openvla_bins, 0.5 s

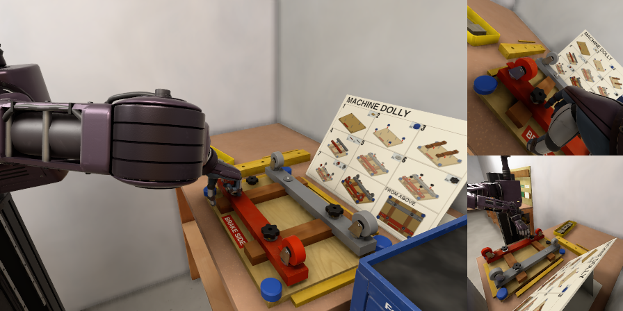R -17 102 663, 6 91 41, 86 -25 44, 40, tips 12 3 104, 13 75 105, 6 37 62, -8 34 55, -18 33 50. Base. Camera 435, -7 -91 -41

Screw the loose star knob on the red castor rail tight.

139 114 156 128 128 128 124 128 128 128 128 128 128 128 128 128 128 128 128 128 128 128 128 128 128
